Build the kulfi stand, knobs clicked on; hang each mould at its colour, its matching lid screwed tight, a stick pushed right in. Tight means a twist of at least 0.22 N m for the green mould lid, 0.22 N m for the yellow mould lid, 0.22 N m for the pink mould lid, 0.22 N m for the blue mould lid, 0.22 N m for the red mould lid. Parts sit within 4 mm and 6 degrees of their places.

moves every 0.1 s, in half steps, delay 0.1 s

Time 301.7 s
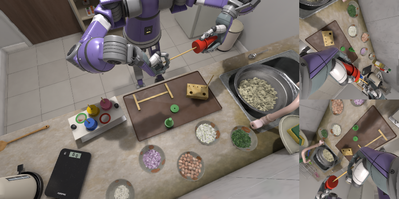C564 R518615349586510550500598480000t517538606i519553608m506544564r490542557e425627365 L552614367413510452475406525032t515477624i524431625m506430625r490457556e617627451

R507500504
R507500504
R508500507
R508500507
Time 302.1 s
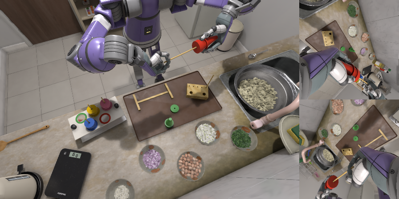C564 R519615349586510550500598480000t517538606i519553608m506545563r490543556e425627365 L552613367413511452475406525032t515477624i524431625m506430625r490457556e617627451

R509500505
R509500505
R509500505
R509500505
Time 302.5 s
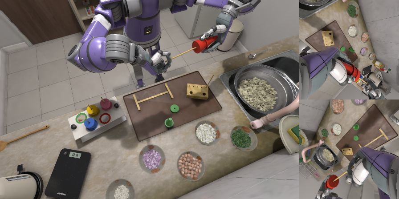C564 R520615350586510550500598480000t517538606i519553608m506545563r490543556e426627365 L552613367413511452475406525032t515477624i524431625m506430625r490457556e617627451

hold
hold
hold
L484500491
L472500484
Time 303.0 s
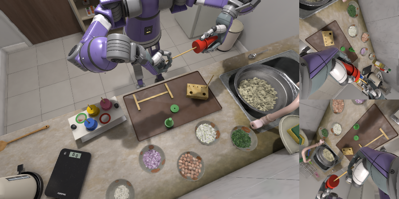C564 R520615350586510550500598480000t517538606i519553608m506545563r490543556e426627365 L552613367413511452475406525032t515477624i524431625m506430625r490457556e617627451

L467500481
L467500481
L467500481
L469500482
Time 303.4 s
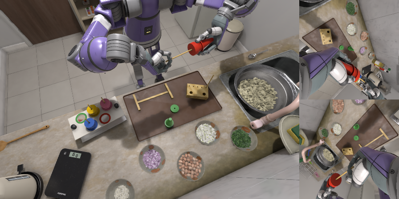C564 R520615350586510550500598480000t517538606i519553608m506545563r490543556e426627365 L547614364413511452475406525032t515477624i524431625m506430625r490457556e615627445

L466500483
L466500483
L467500481
L469500482
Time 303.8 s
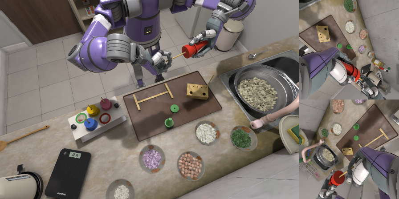C564 R520615350586510550500598480000t517538606i519553608m506545563r490543556e426627365 L540614361413511452475406525032t515477624i524431625m506430625r490457556e612627439

L471498483
L476500486
L477500487
L481500489
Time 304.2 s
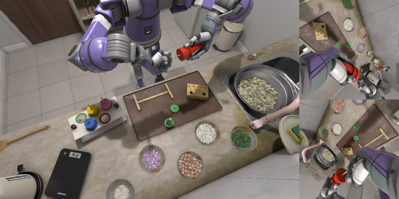C564 R520615350586510550500598480000t517538606i519553608m506545563r490543556e426627365 L535614357413511452475406525032t515477624i524431625m506430625r490457556e610626434

L488500493
Lt506460484i497520493
hold
hold
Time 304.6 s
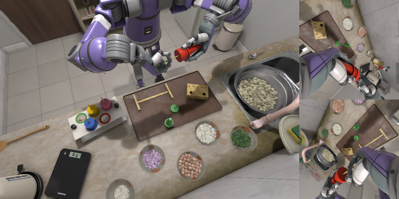C564 R520615350586510550500598480000t517538606i519553608m506545563r490543556e426627365 L533613356413511452475406525032t515477624i524431625m506430625r490457556e609626432

Rt504519490i504480488m500499500
Rt504509502i500495503m500495508
Rt502487517i499518517m499504537r500498503
Rt498462519i502543517m498540559r500499505 L492500498
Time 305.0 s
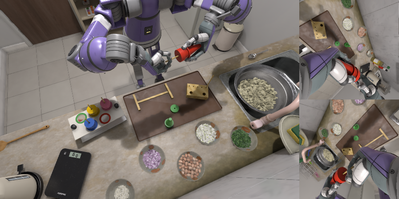C564 R520615350586510550500598480000t517538607i519553610m506543565r490543556e426627365 L533613356413511452475406525031t516477624i524431625m506430625r490457556e609626432

Rt496454512i504543509m501557550r500498508
Rt498464501i503531498m504551524r500498507
Rt499482497i503514497m500524503r500499505
Rm500514499
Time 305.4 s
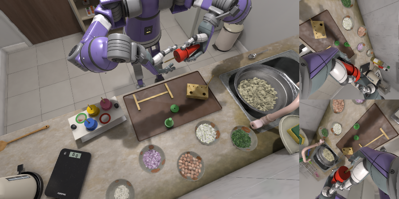C564 R521615351586510550500598480084t516496625i522598626m506592626r490541564e427627364 L532613356413510452475406525032t517477624i524431625m506430625r490457556e609626432

Rt499497499i502502499m499509499r500500501 Lt503460483m499520491
hold
R502500501t500510501i500496501m500492500
R503500502501500498500t500516501i500492500m500488500
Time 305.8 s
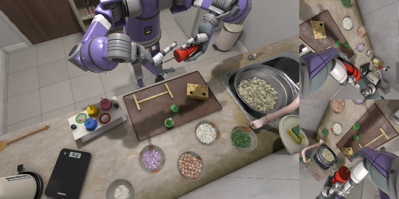C564 R521615351586510550500598480096t515488623i524603625m507606625r490540566e427627364 L532613356413510452475406525032t516477624i524431625m506430625r490457556e609626432

R503500502502500497500t500515501i500492500m500488500
R503500502t500512500i500494499m500488500
R503500502501500498500t500506500i500492499m500489500
R505500503501500498500t500505500i500491499m500495500
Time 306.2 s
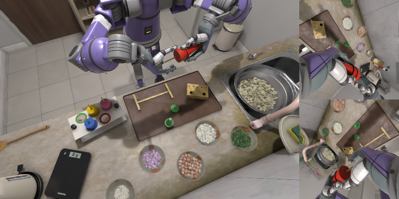C564 R521614351586508550502598481072t515505624i523593626m506591625r490540566e427628364 L532613356413510452475406525032t516477624i524431625m506430625r490457556e609626432

R506500501502500497500t500504500i500501500 Lt502460484
R504500500t500514499i500498500m500494499r500500498
R503502502501500498500t500503500i500497500m500498500r500500499
R505500503501502498500t500510499i500489499m500494499r500500498
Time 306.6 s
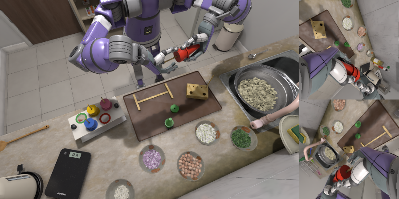C564 R523614351586506550504598482058t515513624i523588626m506584625r490540566e427629364 L533613356413510452475406525032t515477624i524431625m506430625r490457556e609626432

R505500503502502497500t500493500i500498500m500502500r500500501
R503500502t500492500
R503502502501500498500t500490500
R506500501501500498500t500497500
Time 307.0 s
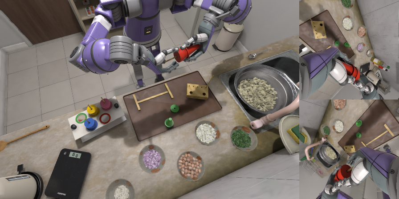C564 R523614352587504550505598483055t515512624i523582625m506583625r490540565e427630365 L533613356413510452475406525032t514477624i524431625m506430625r490457556e609626432

R506500501502500497500t500501500
R503500502
R503500502501500498500t500506500i500495500m500495500
R503500502501500498500t500506500
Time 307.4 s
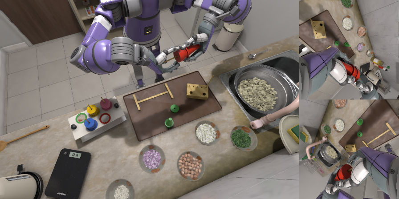C564 R525614352587502550507598484059t515509624i523583625m506584625r490540566e427630365 L533613356413510452475406525032t514477624i524431625m506430625r490457556e609626432

Rt500505500i500495500m500495500
R502500501501500498500t500504500i500495500m500495500
Rt500499500i500495500m500496500
Ri500495500m500496500
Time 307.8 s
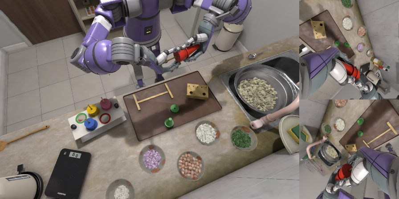C564 R525614353587501550508598484048t515514624i523577625m506577625r490540566e427631365 L533613356413510452475406525032t514477624i524431625m506430625r490457556e609626432

Rt500501500i500499500m500501500
Rt501513499i500495499m500496499r500500499
Rt502525495i499489497m500490497r500500497
Rt503532492i498484496m499485496
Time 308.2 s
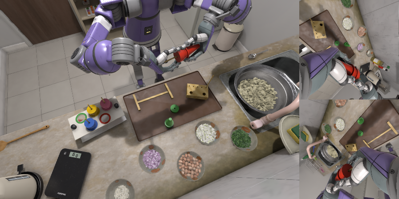C564 R525614353587500550509598484044t515515624i524575625m506575625r490540565e427631365 L533613356413510452475406525032t514477624i524431625m506430625r490457556e609626432

Rr500500497
Rt502531492i498482496m499485496r500500497 Lt502479494i498511497m500511496
L502500501t499500500i500501500m500501500
Rr500500497 Lt500501500i500499500m500499500
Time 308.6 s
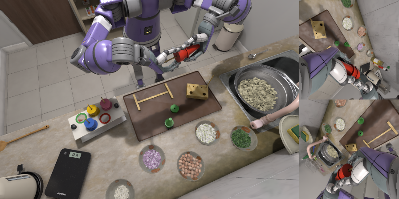C564 R525614353587500550509598484042t515517624i524574625m505574625r490540561e427631365 L532614356413510452475406525033t514478624i524431625m506429625r490457556e609626432

Lt500501500i500499500m500499500
Rr500501497 Li500498500m500498500
Lt500501500i500498500m500498500
L502500501t501508500i500491500m500492500r500502504
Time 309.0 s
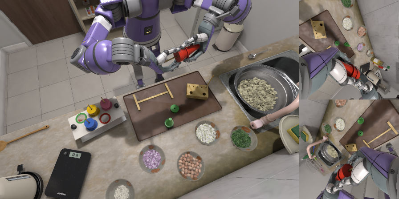C564 R525614353587500550509598484042t514516624i524573625m505574625r490541558e427631365 L533614356413510452475406525038t514481624i524428625m506426625r490457556e609626432

Ri498483496r500501499 Lt501514500i499484500m501485500r500501505
Lt501510500i499489500m501489500r500501505
Lt500504500i500496500m500496500r500501505
R497500498r500501499 L503500502i500501500m500502500r500501505
